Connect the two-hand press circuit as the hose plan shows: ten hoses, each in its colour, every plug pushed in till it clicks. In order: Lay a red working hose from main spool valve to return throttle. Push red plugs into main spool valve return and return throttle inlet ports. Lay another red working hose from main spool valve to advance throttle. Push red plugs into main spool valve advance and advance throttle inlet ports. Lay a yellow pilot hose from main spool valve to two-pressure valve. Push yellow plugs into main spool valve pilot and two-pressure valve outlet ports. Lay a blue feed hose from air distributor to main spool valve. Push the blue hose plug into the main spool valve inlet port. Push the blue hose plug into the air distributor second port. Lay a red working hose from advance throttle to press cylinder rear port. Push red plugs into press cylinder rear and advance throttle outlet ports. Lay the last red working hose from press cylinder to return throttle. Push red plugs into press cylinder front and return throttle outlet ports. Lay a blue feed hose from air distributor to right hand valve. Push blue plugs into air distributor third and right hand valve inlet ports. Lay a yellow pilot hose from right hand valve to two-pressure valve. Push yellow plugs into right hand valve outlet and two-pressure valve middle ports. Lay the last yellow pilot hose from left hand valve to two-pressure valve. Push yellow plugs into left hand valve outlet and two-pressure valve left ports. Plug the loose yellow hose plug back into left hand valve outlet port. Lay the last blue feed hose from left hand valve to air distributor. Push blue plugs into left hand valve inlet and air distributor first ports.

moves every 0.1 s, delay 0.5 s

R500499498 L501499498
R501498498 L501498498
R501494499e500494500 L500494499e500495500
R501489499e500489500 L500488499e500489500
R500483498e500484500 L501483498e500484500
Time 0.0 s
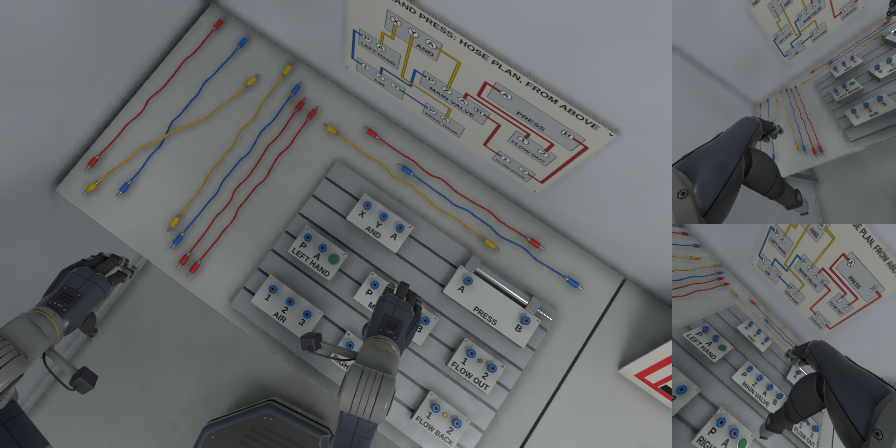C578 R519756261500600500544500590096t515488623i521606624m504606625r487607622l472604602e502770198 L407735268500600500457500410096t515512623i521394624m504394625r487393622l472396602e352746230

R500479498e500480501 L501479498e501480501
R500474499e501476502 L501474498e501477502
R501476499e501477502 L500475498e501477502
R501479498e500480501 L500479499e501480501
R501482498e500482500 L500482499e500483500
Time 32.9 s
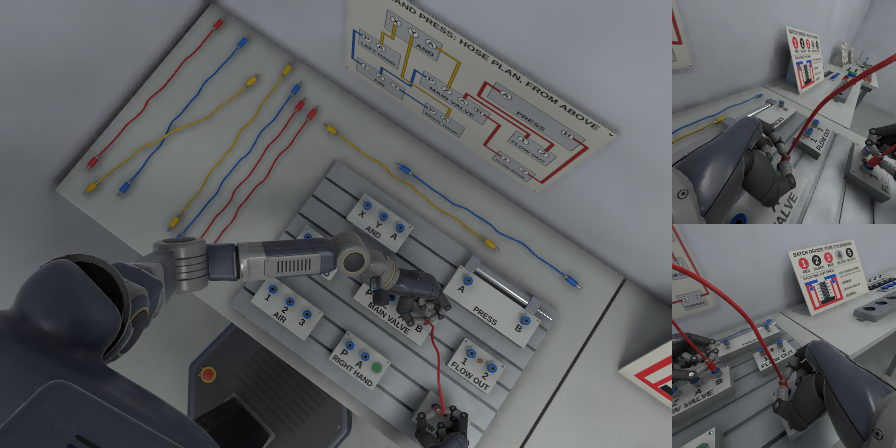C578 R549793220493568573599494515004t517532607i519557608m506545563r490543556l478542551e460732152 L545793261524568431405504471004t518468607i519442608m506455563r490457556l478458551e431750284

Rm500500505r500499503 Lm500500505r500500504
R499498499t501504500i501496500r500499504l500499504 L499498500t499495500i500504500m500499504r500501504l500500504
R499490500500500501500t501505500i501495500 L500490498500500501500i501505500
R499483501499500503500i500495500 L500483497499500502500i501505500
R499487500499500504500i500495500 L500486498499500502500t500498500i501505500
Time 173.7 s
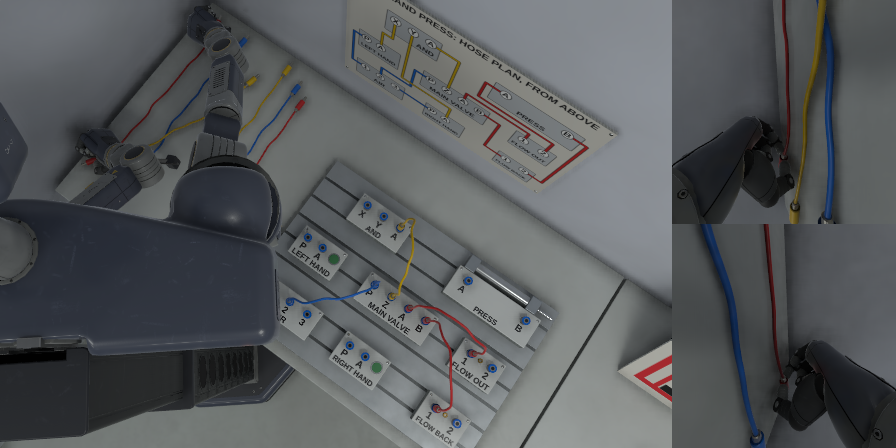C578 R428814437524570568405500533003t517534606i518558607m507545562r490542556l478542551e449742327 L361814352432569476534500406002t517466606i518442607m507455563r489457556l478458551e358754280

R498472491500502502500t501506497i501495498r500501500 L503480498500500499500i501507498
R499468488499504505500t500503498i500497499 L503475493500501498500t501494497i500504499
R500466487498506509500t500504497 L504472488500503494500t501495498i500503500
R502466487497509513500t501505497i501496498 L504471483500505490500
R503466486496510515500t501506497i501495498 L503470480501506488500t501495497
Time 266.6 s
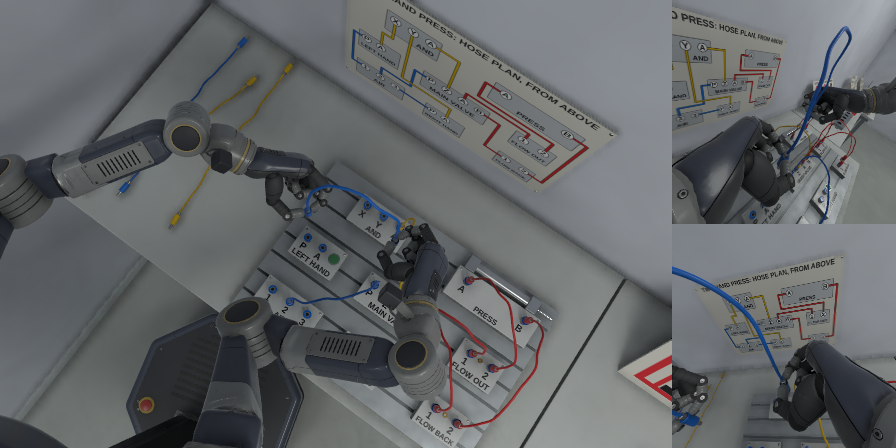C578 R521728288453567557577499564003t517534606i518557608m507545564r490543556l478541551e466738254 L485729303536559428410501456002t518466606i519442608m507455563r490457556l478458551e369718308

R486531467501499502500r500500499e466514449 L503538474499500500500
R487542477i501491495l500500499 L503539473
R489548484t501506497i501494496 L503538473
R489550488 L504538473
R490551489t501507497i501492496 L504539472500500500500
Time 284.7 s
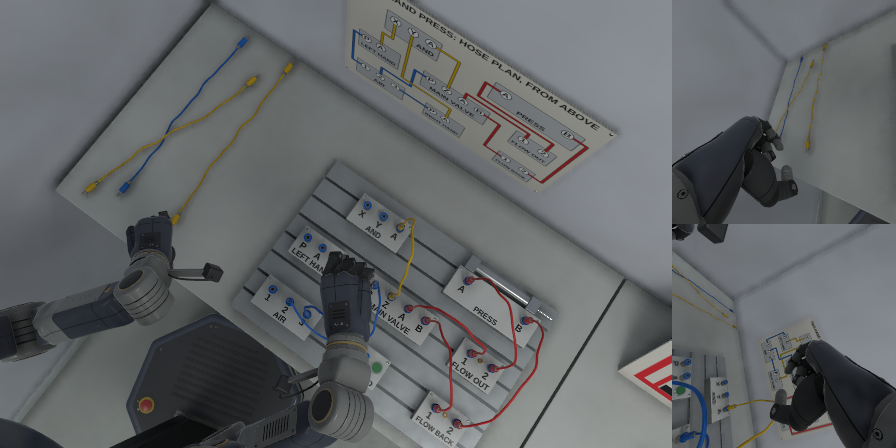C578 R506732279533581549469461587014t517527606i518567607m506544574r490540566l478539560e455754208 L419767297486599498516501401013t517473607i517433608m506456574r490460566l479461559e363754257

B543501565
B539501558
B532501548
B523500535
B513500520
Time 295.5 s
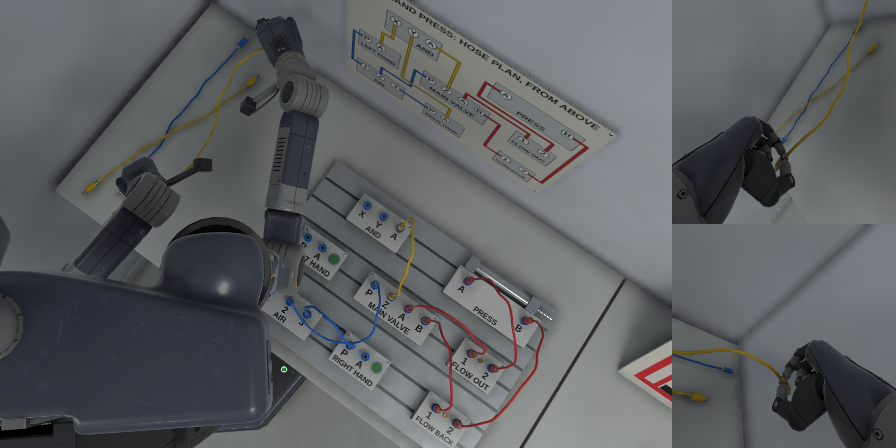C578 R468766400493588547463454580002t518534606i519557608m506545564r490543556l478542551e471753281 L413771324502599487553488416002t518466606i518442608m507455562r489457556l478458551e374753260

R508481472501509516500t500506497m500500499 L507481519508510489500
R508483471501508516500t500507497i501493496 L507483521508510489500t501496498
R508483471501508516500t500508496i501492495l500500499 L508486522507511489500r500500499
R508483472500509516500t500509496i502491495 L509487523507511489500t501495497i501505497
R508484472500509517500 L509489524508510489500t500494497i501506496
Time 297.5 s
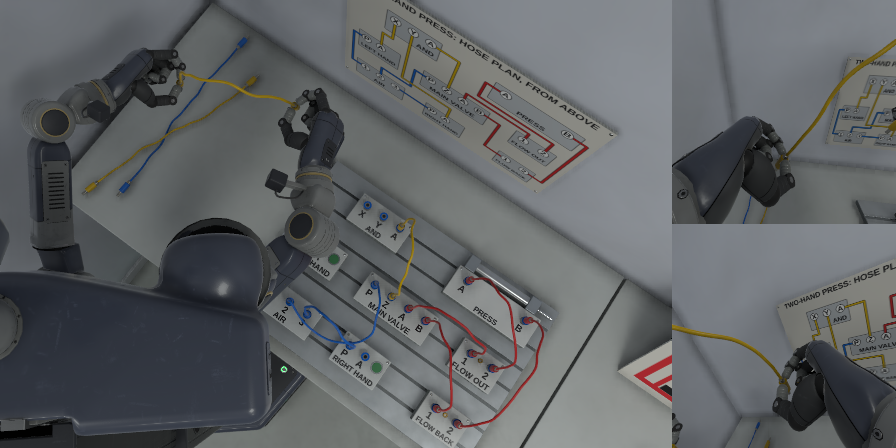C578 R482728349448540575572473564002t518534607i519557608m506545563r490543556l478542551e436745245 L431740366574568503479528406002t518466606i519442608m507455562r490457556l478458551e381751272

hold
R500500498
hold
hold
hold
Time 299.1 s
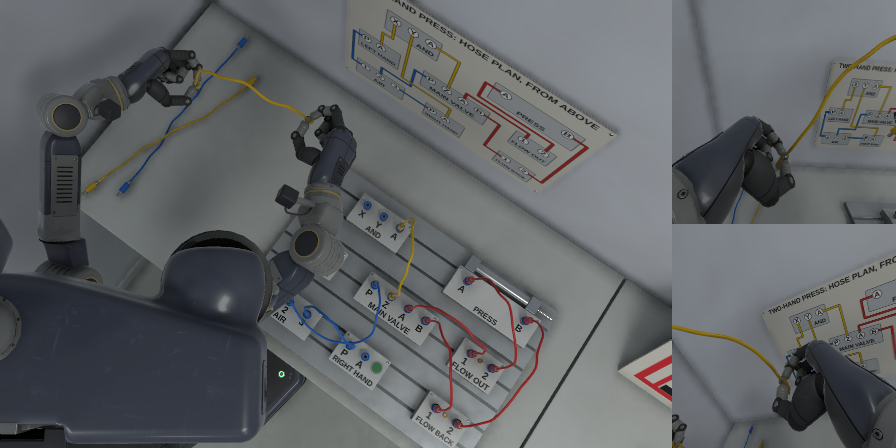C578 R490728341455540580578474556003t518534607i519557608m506545564r490543556l478542551e434745242 L442739363574567496470528409002t517466606i518443608m507455563r490457556l478458551e383751275

B497507423
B497507421
B496507421
B496507422
B497507425
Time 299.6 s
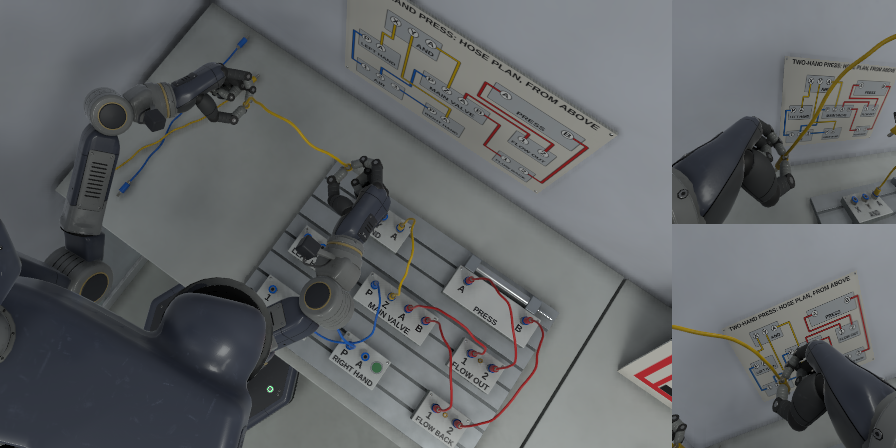C578 R508728317477540589590474535003t518534607i519557608m506545564r490543556l478542551e429745235 L466739350571567478448528419002t517466606i518443608m507455563r490457556l478458551e388751280

B497507428
B497507432
B497506438
B497505445
B498504452
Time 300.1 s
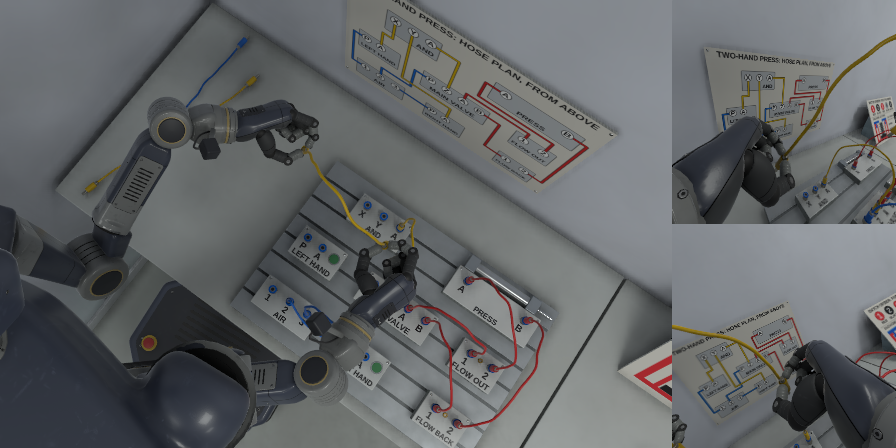C578 R521728284504540592596474507003t518534607i519557608m506545564r490543556l478542551e421745229 L491739328561567458426528439002t517466606i518443608m507455563r490457556l478458551e395751284

B498504459
B498503468
B499502478
B500501488
hold
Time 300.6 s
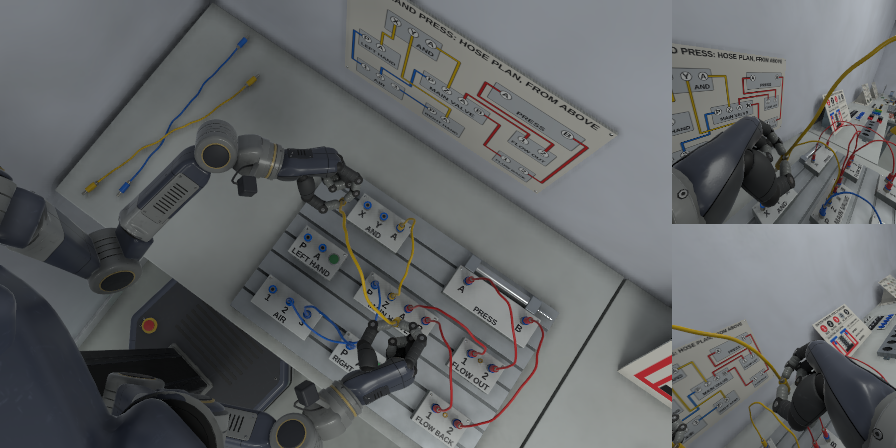C578 R523728255526540588595474484003t518534607i519557608m506545564r490543556l478542551e413745226 L505739305549567444414528458002t517466606i518443608m507455563r490457556l478458551e401751286

hold
hold
hold
hold
hold
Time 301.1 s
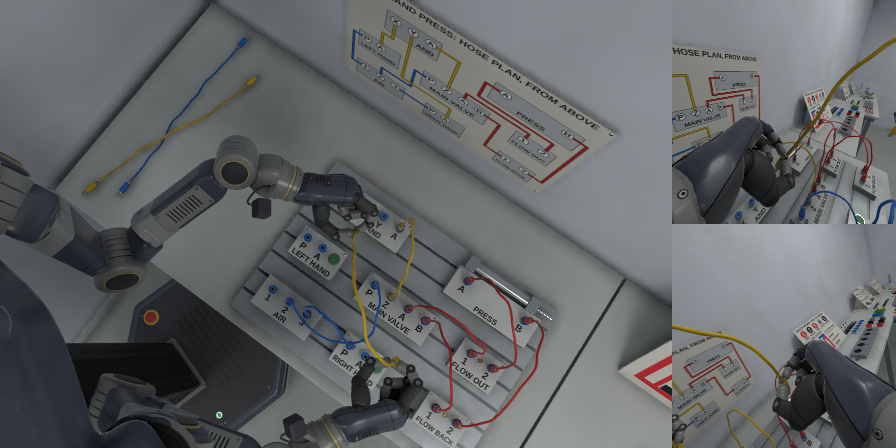C578 R522728245534540585593474475003t518534607i519557608m506545564r490543556l478542551e411745226 L509739296544567440410528466002t517466606i518443608m507455563r490457556l478458551e403751286

hold
Re503500508
Re504500513
R498501499e503499512 L497499499
R492508497499500501500e495495510 L487496494498500501500
R487516494499500503500 L476494489497501502500
R482522492498500504500 L467496485496501502500
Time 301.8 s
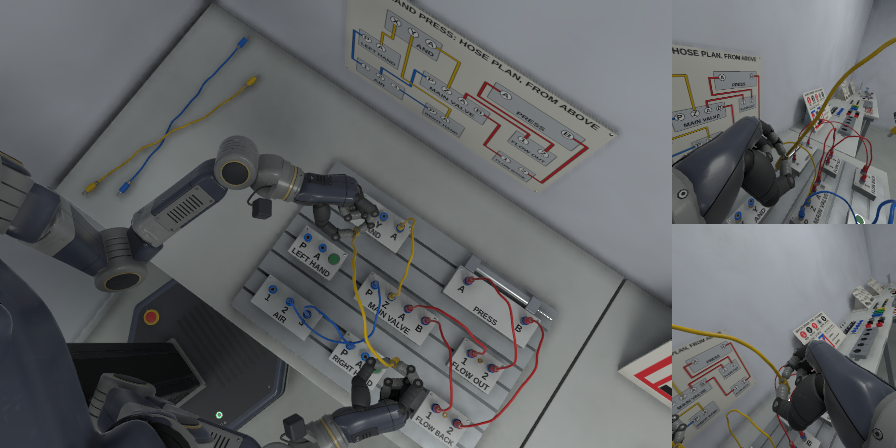C578 R522728245534540585593474475003t518534607i519557608m506545564r490543556l478542551e411745227 L509739296544567440410528466002t517466606i518443608m507455563r490457556l478458551e403751286

R479527490497500505500e485485516 L467503487496501503500i501505496
R478531490497500505500e486485517 L487520501496502503500t501494498i502506496
R480535492498500505500e487486513 L510535515495502504500i502507496
R485539494498500505500e490489508 L524539521495502504500i501506497m500500499
R490541495497501506500e497494509 L529537521495501503500i501507496
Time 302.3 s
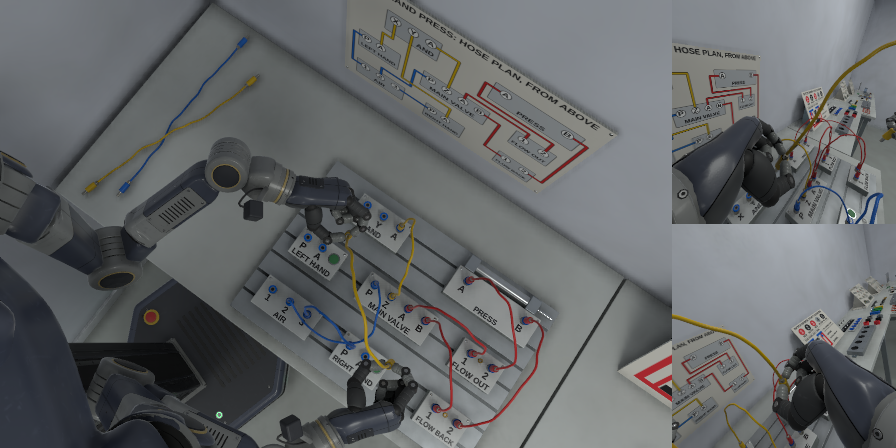C578 R519733243533542585594476475003t518534607i519557608m506545564r490543556l478542551e407741233 L502738293542566438410526466002t517466606i518443608m507455563r490457556l478458551e394753289

R495542499497501506500e501499507 L529537521496501503500t501493497i501508495
R500541505498500505500e503503501 L528536522496501503500t501492496i501509495
R506539509497500505500e506506496 L527536522496501503500t501491495i501510494
R511536510497500505500t500504498 L526536521496501504500
R511533510497500505500t500505497i500495497 L524534520497500504500
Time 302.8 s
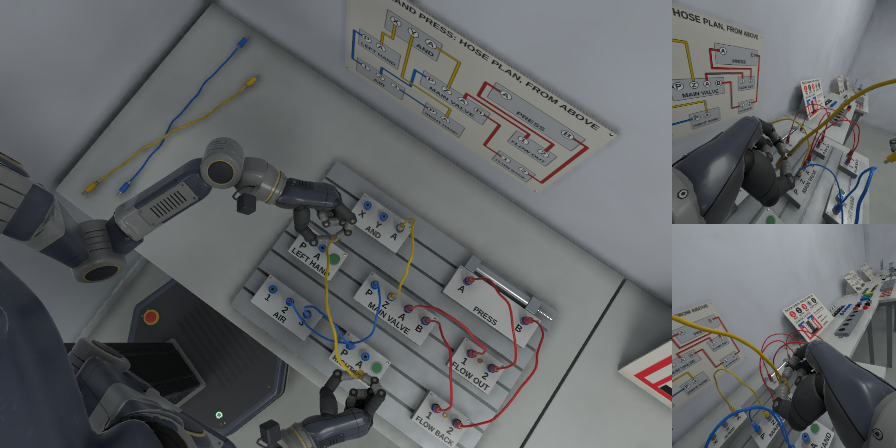C578 R509753239529549582596484475003t518534607i519557608m506545564r490543556l478542551e402734240 L502753297536563431407517467002t518466607i519443608m507455563r490457556l478458551e398752289

R509529508497501505500t500506497i500494497m500500499l501500500 L521532518497500503500t501490496
R506524506497501504500t500507496i501493496 L516528514498500502500
R504521504498500503500t501508496i502492496 L511524510499500501500
R501517502t500507496i501493496 L506520505
R500512500t500504498i501496498l500500499 L502515502500500500500
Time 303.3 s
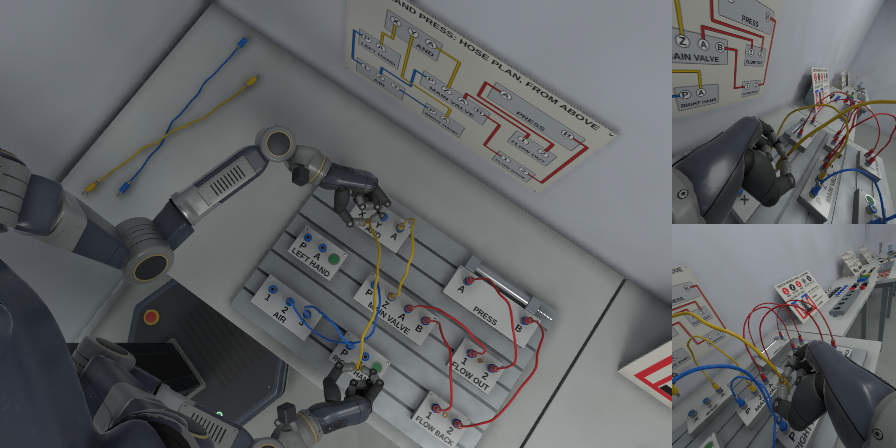C578 R511775242524555580597493476003t518534607i519557608m506545564r490543556l478542551e405738238 L518773309530558424405507468002t518466607i518443608m507455562r490457556l478458551e420745293

R499506500 L500508500
Ri501496498l500499500 Lt500493497i501507496
Rm500500501 Lt500496498i501505497
L498499500m500500501
hold
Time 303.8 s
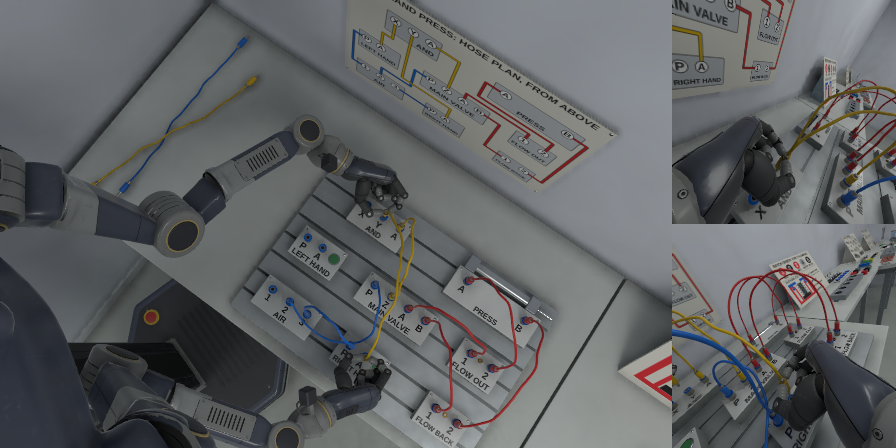C578 R514788245521559578597498475002t518534606i518557608m506545563r490543556l478542551e408740236 L525787315528556422405504469002t518466607i518443608m507455562r490457556l478458551e429740302

hold
R499501499
R500504500 L499502500
R500506500 L499506500
R500507500 L499507500
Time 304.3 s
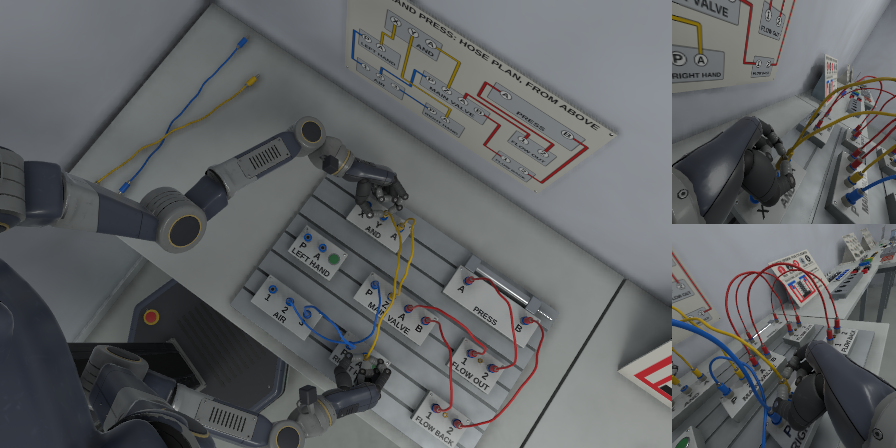C578 R514788245521559578597498475002t518534606i519557608m506545563r490543556l478541551e408741236 L525788315528556422405504469002t518466607i518443608m507455563r490457556l478458551e429740302

R500507499499500500500 L499506499501500500500
R499504499497500501500 L499503500504500501500
R498501499494500502500 L499501500508500503500
R498500500493500502500i501495497 L498500501510500504500
R499500500493500502500i500496498m500500499l501501500 L498500501509500503500
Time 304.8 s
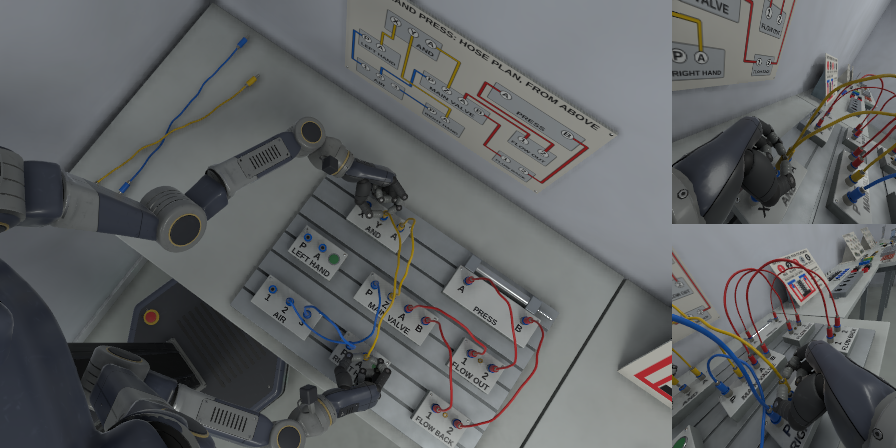C578 R515791245521559578597498475002t518534606i519557608m506545564r490543556l478541551e409741236 L525790315528556422405504469002t518466607i518443608m507455563r490457556l478458551e429739303

Ri501495498 L499500500506500502500t500494497
Ri500496498 L499500500t500495498
Ri501495498 L499500500500500500500i501504498
Rt500506497i501494497 Lt500494497i501505497
Ri501493496 Lt500493497i501506497
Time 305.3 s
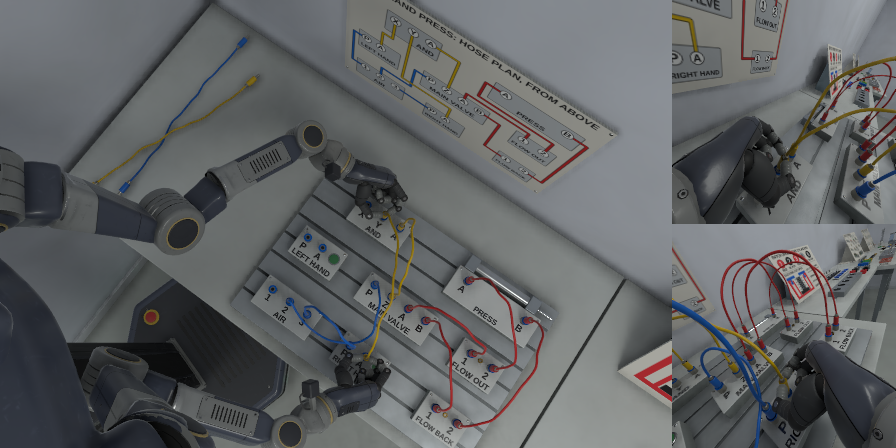C578 R515792245520566572597498476002t518534606i519557608m506545564r490543556l478541551e408740236 L525792315525566429405504469002t518466607i518443607m507455563r490457556l478458551e427741300

Rt500508496 Lt500492496i501507496
Ri502491495 Lt500491496i502508496m500500499
Rt500509495 Lt500490495i502509495
Rt500512494i502489494 L499500499t500487494i502511494m500499500
R499501500t501519489i503483488m500500501r500500501l500499501 L499501499t501481489i503517489m500500501
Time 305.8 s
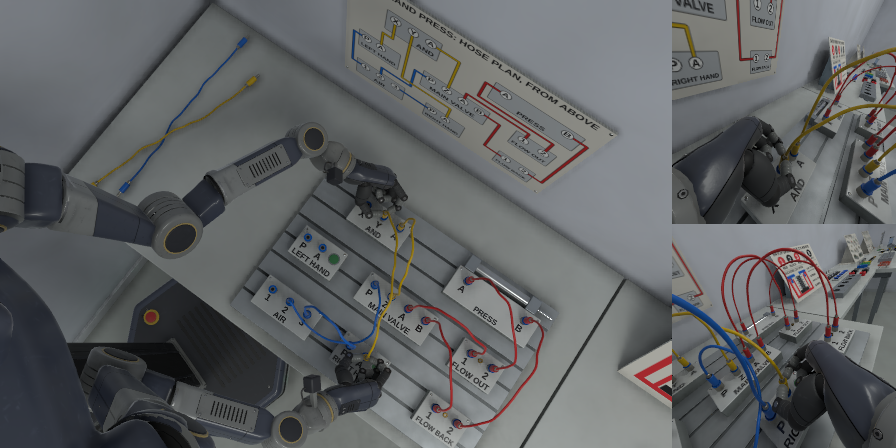C578 R515792245519568571597498476002t518534606i519557608m506545563r490543556l478542551e408740236 L525792316525568431405504469002t518466607i519443607m507455563r490457556l478458551e427741300

R498502500t502522487i505480486 L498503499t502480488i504518488
R498503500t502524484i505478484r500500499 L498504500t502477485i504520486
R499504500499500500500r500500499l500501499 L498505500t503475483i505522484m500500499
R499506500m500500499 L499506499
R499507501500500500500e502500503 L499507499
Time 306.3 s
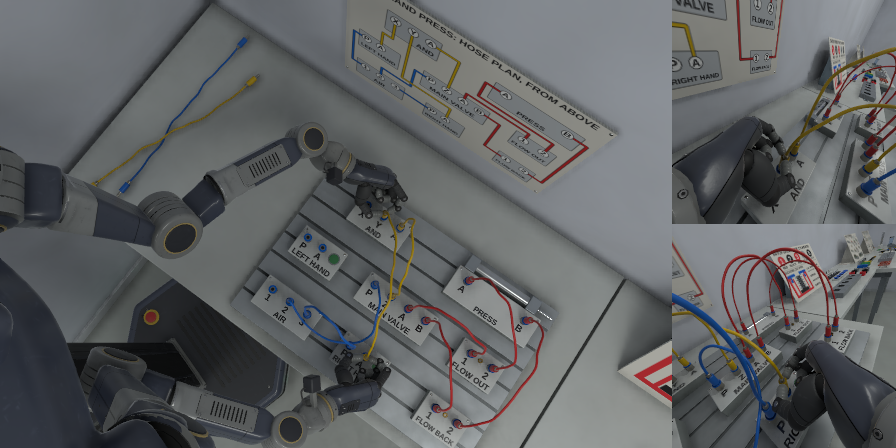C578 R515792245519568571597498476002t518534606i518557608m506545563r490543556l478542551e408740236 L525792316525568431405504469002t518466607i519443607m507455563r490457556l478458551e427741300

R499506501 L499507500
R499507500 L499508499
R499508500 L498509499
R499508501
R499508501 L499508498
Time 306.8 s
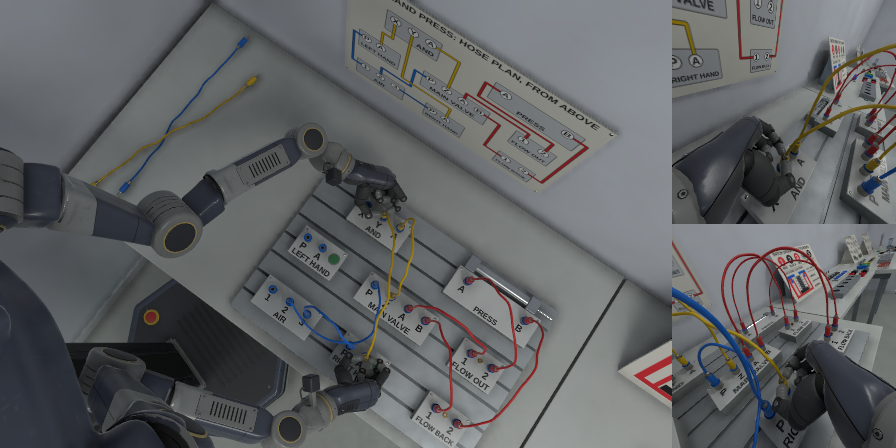C578 R514793245520569570597497476002t519534607i519557608m506545563r490543556l478542551e408740236 L525793316525568431405504469002t519466607i519443607m507455563r490457556l478458551e427740301

hold
R499504501 L499504498
R499501501 L499501498
hold
L499501498
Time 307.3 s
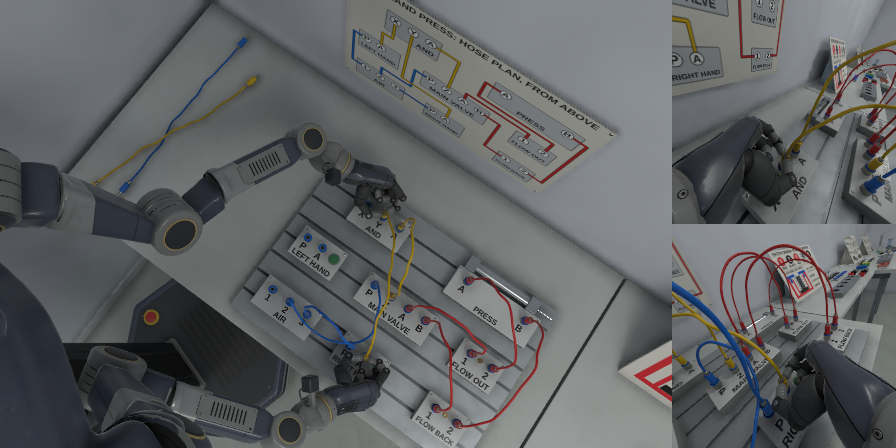C578 R514794244520568570597497475002t519534607i519557607m506545563r490543556l478542551e408740236 L525794316525568431405504469002t520466607i519443607m507455562r490457556l478458551e428740301

hold
hold
hold
Lt500475482
Rt500513493i502488493 Lt499486492i502512493
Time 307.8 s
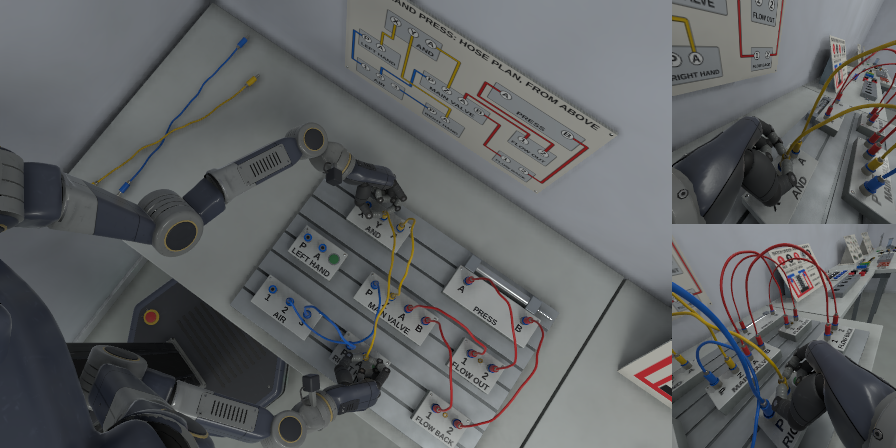C578 R514794245520569570597497475002t519534607i519557608m506545563r490543556l478542551e408740236 L525794316525568431405504469001t520466607i519443608m507455562r490457556l478458551e427740301

R499500501t500499500i500499500 L499500498t501500500i500501500
R499498501t500498500i500501500 L499499498t500502500i499499500
R499496500t500497500i499503500 L499497499t501504501i498497500
R499496500t500496500i499504500 L499497499t500504500i499496499
Rt500496500i499505500m500499503r500499502l500499501 Lt499504500i499495500m500501503r500501502l500501501
Rt499498500m500499506r500500504l501497503 Lt498502500i499496500m500501507r500502504l501503503
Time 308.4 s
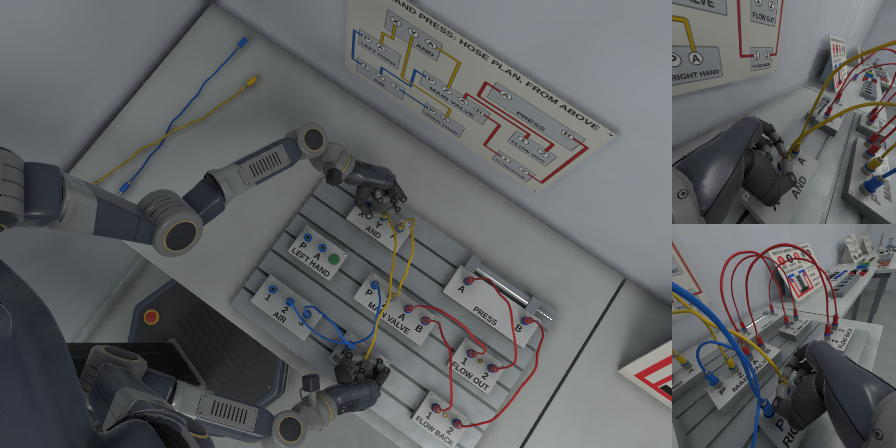C578 R514794245520569570597498475002t519534607i519557608m506545563r490543556l478542551e408740236 L525794316525568431405503469001t520465607i521443608m507455562r490457556l478458551e427741301

Rt499500500m500500507r500499504l501498506 Lm500501509r500501503l501502505
Rm500500506r500497504l501498505 Lt499499500r500501506
Rm500500506r500498504l500500502 Lt499499499m500500505l500500502
Rr500499505l500500502 Lr500501505l500500502
R499494500t499506500i500495500m500500503r500500504l501500503 L500493499t499495499i500505500l500500504
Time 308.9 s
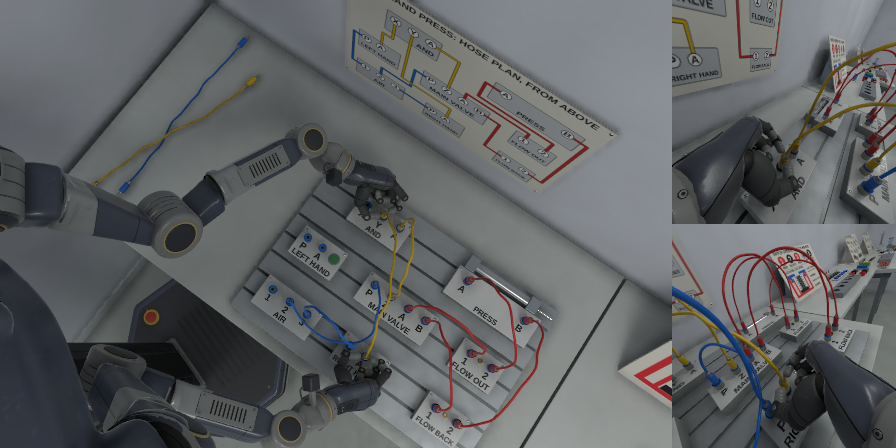C578 R514793245519568570597498476010t519529607i518563608m506544565r490542558l478541552e408740237 L525793316525568431405503469009t519471607i518437608m507456566r490458558l478460552e427741300

R500485501500500501500 L500483498500500501500r500500502
R500484501i501495500 L500483497499500502500t500496500i501505500
R500491500501500501500i501495500l500500501 L500492499499500502500i501505500
R500498500501500501500i500495500 L500498500499500502500t500499500i501505500
Rt500501500i500495500 Lt500498500i500505500
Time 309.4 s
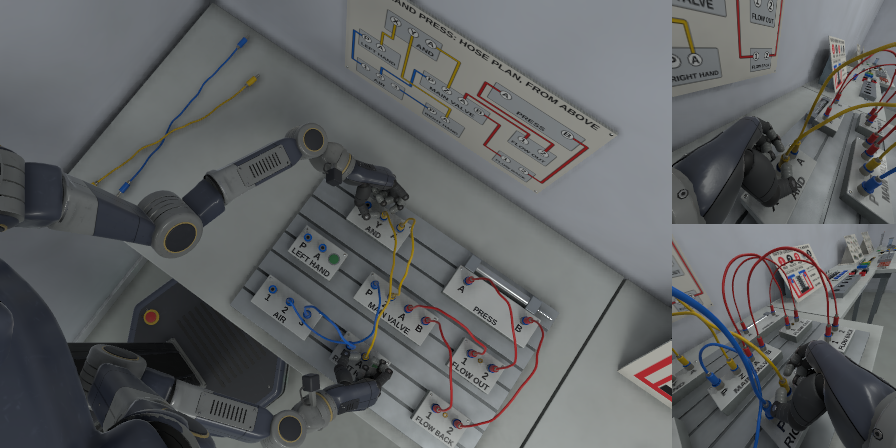C578 R514792245519568570597498475008t518530607i518563608m506543574r490540565l478539558e407740237 L525792316525568431405504469007t518469606i518437608m507457574r490460565l478461558e427741300

R499501499t500502499i500495499 L499501500500500500500t500498500i500505500
R499503499t501503499i501495499 L499503499t500497500i501505499
R499505499t500503500i501495499 L499505499t500497500i501505499
R500506500t500504500i501495499 L499506500t500497500i501505498
R500508500t500501499i500498499 L499508500t499500500i500501499
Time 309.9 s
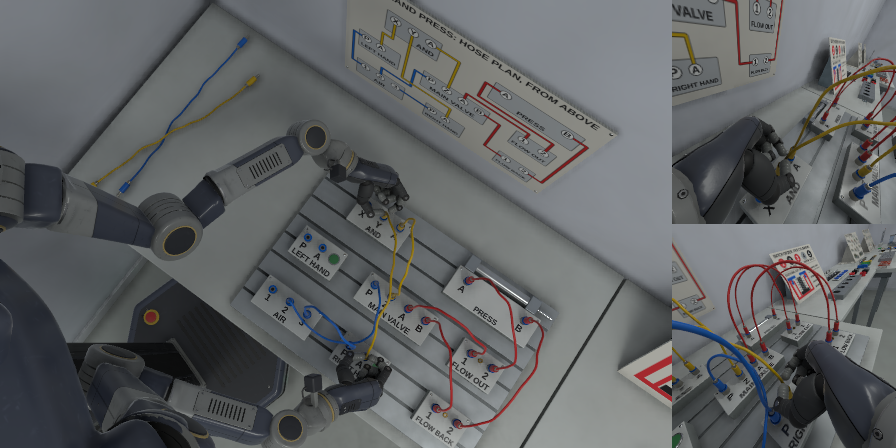C578 R515788245518568571597500476000t517536607i519555608m506543574r490540566l479539560e407740237 L525788315522568430405500469000t518465606i519445608m507457574r490460566l478461560e427740299

R499511500t500505497i501495497m500500498r500500498l500500498 L499510500t500496498i501504497m500500499r500500499l501500499
R499512500t500509496i501492495m500500497r500500497l501500497 L500511500t500493497i501507496m500500497r500500497l501500497
R499514500t499510496i501491495m500500497 L499513499t500491496i501509495
R499514501i500491495m500500497r500500497l501501497 L498514497m500500497r500500497l501500497
R500512503m500500497r500500497 L498515496m500500497r500500497l501500497
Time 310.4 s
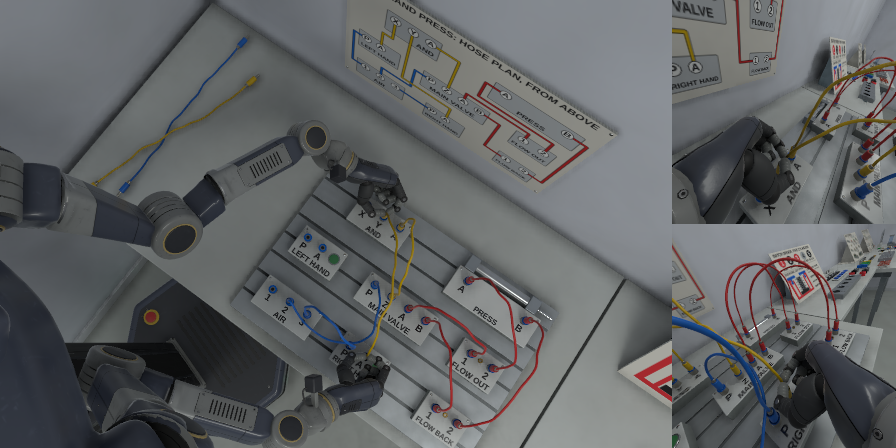C578 R515789245519568571597499475000t519537607i519551608m506544574r490540566l479539560e408740236 L525789315523568430405501469000t518463606i520449608m507457574r490460566l478461560e428740300

Rm500500497l500500498 Lm500500497
R500511501m500500497r500500497l500500498 L499514498m500500497r500500497l500500498
R501511499m500500497l500500498 L499514500m500500497r500499497l500500498
R502511497m500500497r500501497l500501498 L499514502m500500497l500500498
R501507497499500502500m500500497l500501498 L499509501m500500497r500499497l500499498
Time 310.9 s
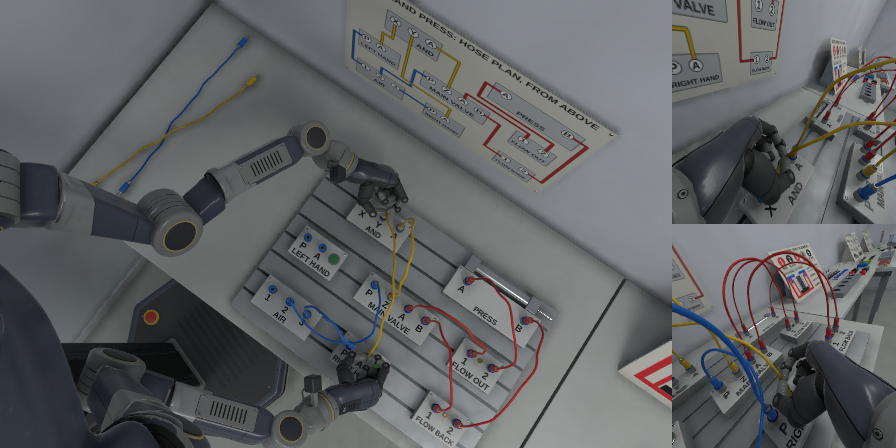C578 R515791245519568571597499475000t520539605i521551607m506544570r490540562l479540555e408741236 L526790315524568430405501469000t520462604i521449606m507456570r490460562l479461556e428739301

R500499499m500500497 L498501498
R499495500m500501498r500501499 L498498496m500499498r500499498
R499497500l500501499e499498504 L499499497l500499499
Rm500501499 Lr499499499e502498498
Rt499506497i500493496r499501499 Lr499499499l500499499
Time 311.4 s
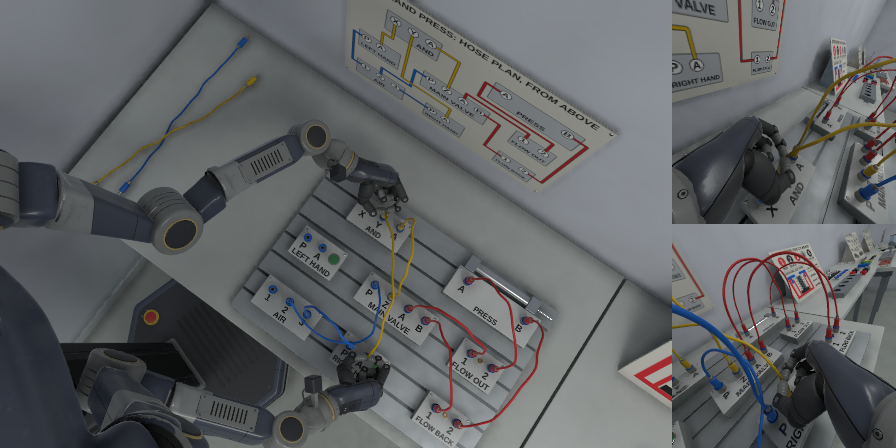C578 R515791245518568571597499476000t520538605i521551607m506544565r490541558l478541552e409741235 L526790316524568431405501469000t520462604i521449606m507456565r490459558l479460553e429739302

Rt498504498i499495497
Ri500495497r499501499 Lr500499500
Rm500500501r500501500
L498501499
L498503499
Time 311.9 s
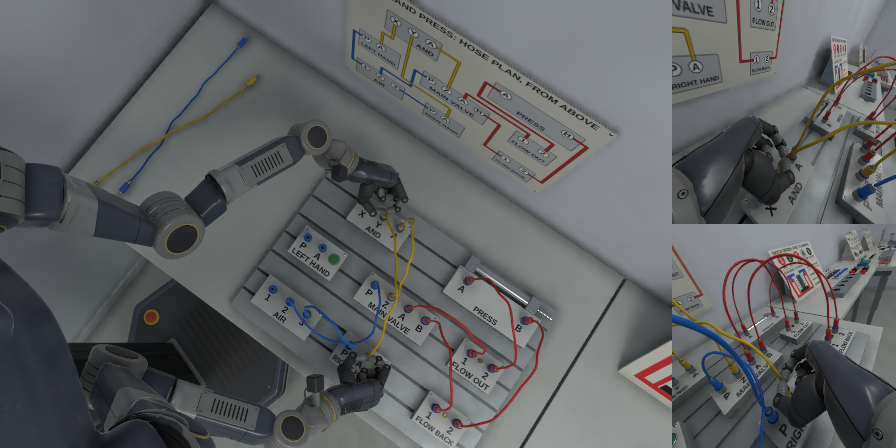C578 R515790245518569571597500475000t520538606i520551608m506545563r490542557l478542551e408740237 L526789316523568431405500469000t519462605i521449607m507455563r490458556l478459551e428740300

L499506499
L498508499
L498509498
L498512497
L497515497
L497517499
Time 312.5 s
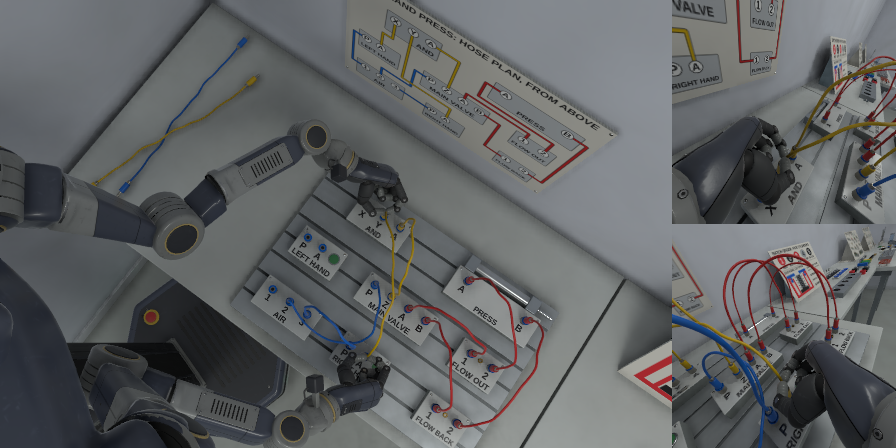C578 R515790245518568571597500475000t519538606i520551608m506545563r490543556l478542551e408740237 L526789316523568430405500469000t519462605i521449607m507455563r490457556l478458551e428740300

L498516501
L497516502
L495513501
L494513499
L494513497
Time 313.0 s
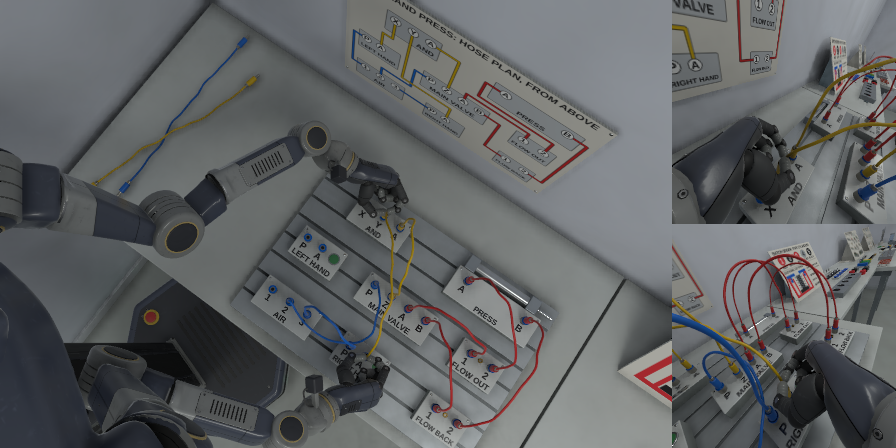C578 R515790245518568571597500475000t519538606i520551608m506545563r490543556l478542551e408740237 L526790316524568430405501469000t520462604i521449606m507455563r490457556l478458551e429739301

L495513495
L497513494
L499513494
L501513496
L502513498i500508497
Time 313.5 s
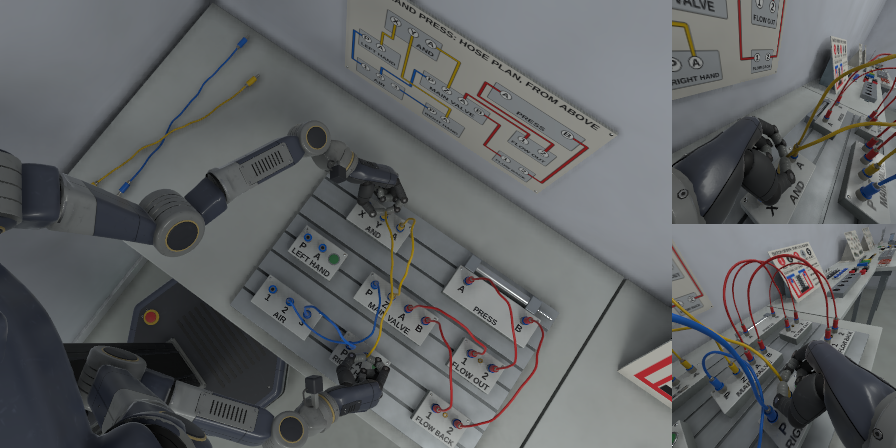C578 R515790245518568571597500475000t519538607i520551608m506545563r490543556l478542551e408740237 L526791316524568431405501469000t520462604i521450606m507455563r490457556l478458551e428740301

L501513501
L498512503
L495513503
L494508502
L494500500
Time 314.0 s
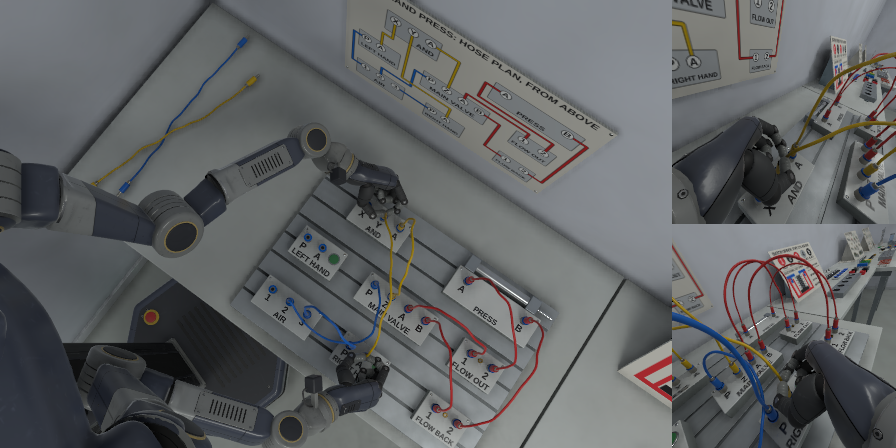C578 R514790245518568571597500475000t519538607i520551608m506545563r490543556l478542551e408740237 L526791315524568430405501469000t520462604i521450605m507455563r490457556l478458551e429739301

L495497499
L497498498
Li502508495
Li502509494
Lt500490495
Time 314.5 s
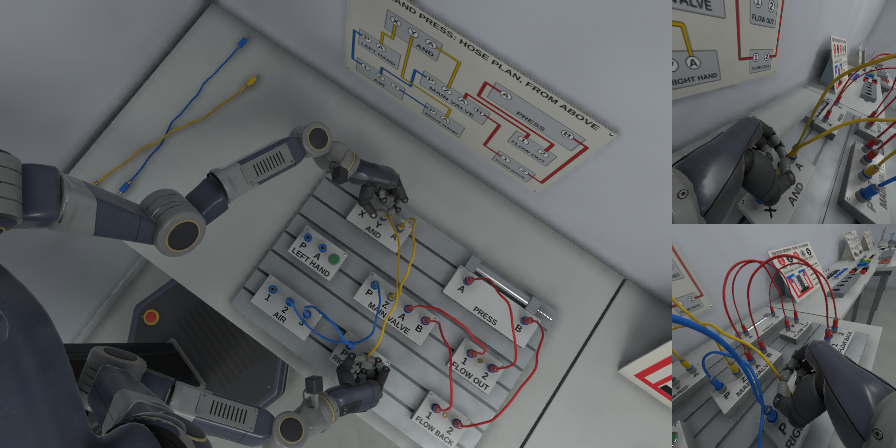C578 R515790245518568571597500475000t519538607i520551608m506545563r490543556l478542551e408740237 L526791316523568431405501469000t519463605i520450606m507455563r490457556l478458551e428740300

hold
hold
Rt499503498i500497497m500500501r500500501l501499501 Lt500492496i502507495m500500501l500500501
Rt498498499i499504499m500499505r500499502l501499504 Lt499499499i500497498m500502503r500502503l501501503
Rt498492500i498512499m500498508r500498506l501498506 Lt499508501i499487500m500501507r500503506l501502507
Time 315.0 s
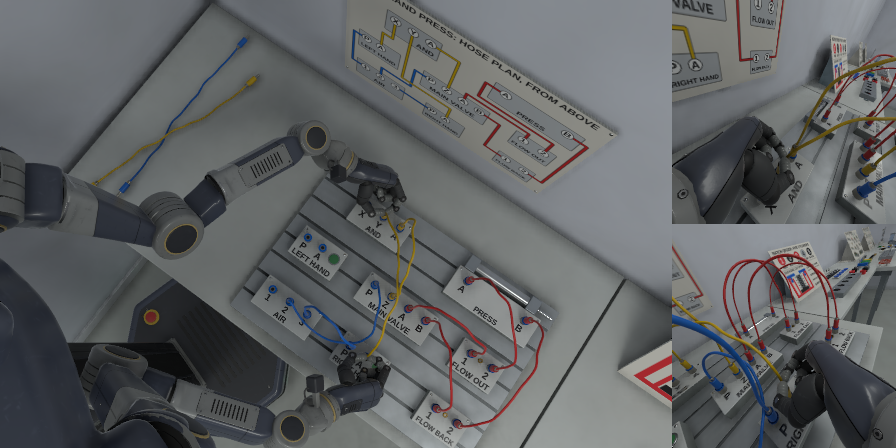C578 R515790245518568571597500476000t519538606i520551608m506545563r490543556l478542551e408740237 L525790315523568431405500469000t519462606i519450608m507455563r490457556l478458551e428740300

Rt498490500i498514500m500499505r500497506l501498507 Lt499511502i498484500r500502509l501502504
Rt499490501i498512501r500499506l500499504 Lt499512503i498486501
Rt500495500i499505500m500500502r500500504 Lt499505500i499494500m499500505r500500504l500500502
Rm500500504r500500502l500500501 Li500499500l500500503
Rr500500501
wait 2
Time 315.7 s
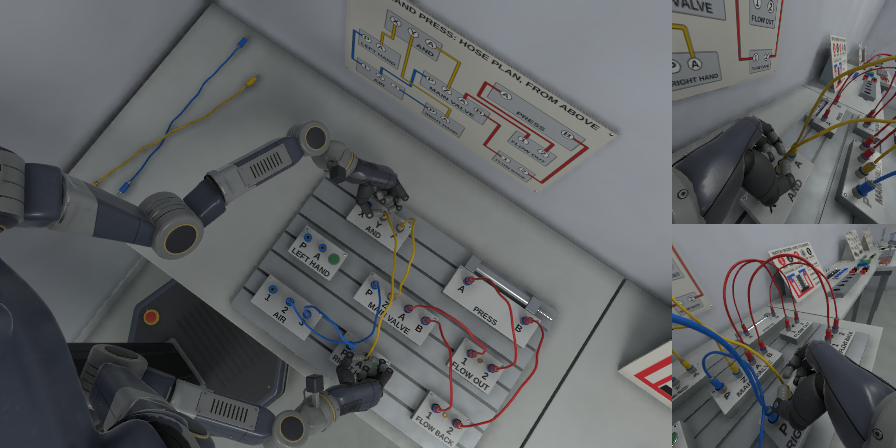C578 R515790245518569571597500475009t517530606i518564607m506543570r490540563l479539558e408740237 L525790315522568431405500469009t518470607i518436607m507457569r490460563l479461556e428740300

R499495498 L498497502
R498486495 L495492507
R497480493499499499500 L489486507501499501500
R498477493497496496500 L483482502503497503500
R499475493494494494500 L477480495505495506500
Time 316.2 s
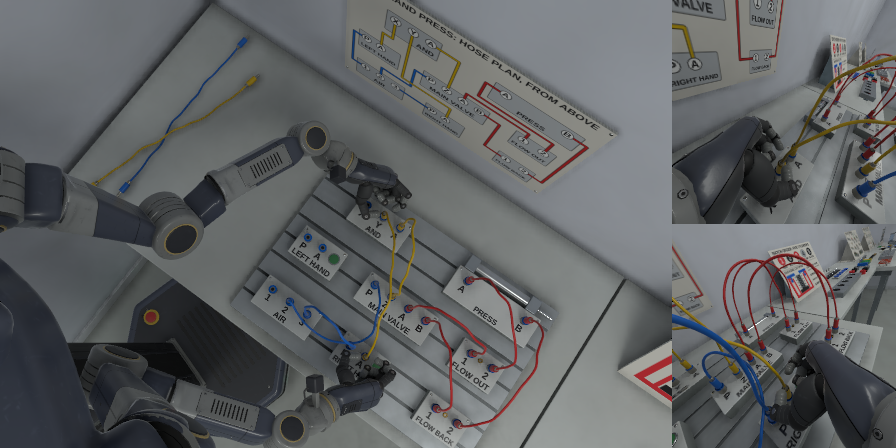C578 R515790245518568571597500475014t517527606i517567607m506543574r490540566l479539559e408740237 L525790315523568430405500469013t517473606i518433607m506457574r490460566l478461559e428740300

R499474493492491491500 L472477489507493508500
R499473493490489490500 L469476484508492509500e469513480
R500471494490489490500 L469476482508491509500
R500471495490490490500e505504496 L469477481508491509500
R501471497490490489500 L468478480508491510500
